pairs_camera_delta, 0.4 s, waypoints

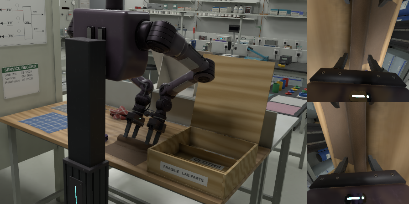R -13 210 1639, -32 93 -16, 48 30 83, 62. L -125 182 1718, -32 93 -15, -48 -30 -82, 63. Base. Camera 1544, 4 -96 -28

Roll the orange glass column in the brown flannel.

R: position x=-5 y=+12 z=-2 rotation rx=-0.4 ry=+0.0 rz=+0.1 grip=-6 | L: position x=-4 y=+12 z=-2 rotation rx=-0.3 ry=-0.1 rz=+0.2 grip=-5 | base forward=+0 left=+0 turn_left=+0.0
